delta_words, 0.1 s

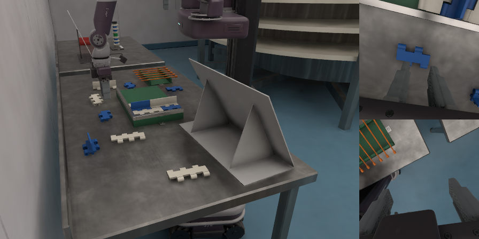R -83 144 1838, 0 100 0, -8 0 100, 94. L -297 413 1063, 0 100 1, 41 1 -91, 31. Base. Camera 520, 0 44 90, 100 0 0

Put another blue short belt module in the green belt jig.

R right 0 tipaway 0 L down 2 tipaway 0 B500500500
